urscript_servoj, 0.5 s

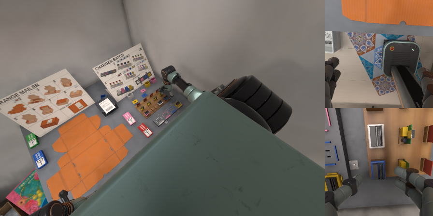R joints 12 29 72 29 -84 -9, 475 -453 72, 3 0 -100, 100 0 3, 51, tips 0 -35 146, 12 34 147, -12 34 146. L joints -30 15 134 13 -102 100, 251 269 141, 0 0 -100, 0 -100 0, 126, tips 0 75 145, 12 -74 147, -12 -74 147. Torso joints 869. Base. Camera 100 -47 816, 36 -35 -87, -69 -72 0
servoj([0.2130, 0.5043, 1.2578, 0.4986, -1.4734, -0.1509]) # right
rq_move(152) # right
set_thumb([0.000, -0.035, 0.146]) # right
set_index([0.012, 0.034, 0.147]) # right
set_middle([-0.012, 0.034, 0.146]) # right
servoj([-0.5296, 0.2552, 2.3303, 0.2243, -1.7816, 1.7491]) # left
rq_move(0) # left
set_thumb([0.000, 0.075, 0.145]) # left
set_index([0.012, -0.074, 0.147]) # left
set_middle([-0.012, -0.074, 0.147]) # left
set_torso([0.869])
set_base([0.000, 0.000, 0.0000])

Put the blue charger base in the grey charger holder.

servoj([0.2255, 0.4778, 1.1862, 0.4744, -1.4151, -0.1764]) # right
rq_move(205) # right
set_thumb([0.000, -0.020, 0.146]) # right
set_index([0.012, 0.020, 0.147]) # right
set_middle([-0.012, 0.020, 0.147]) # right
set_base([0.000, 0.000, 0.0002])
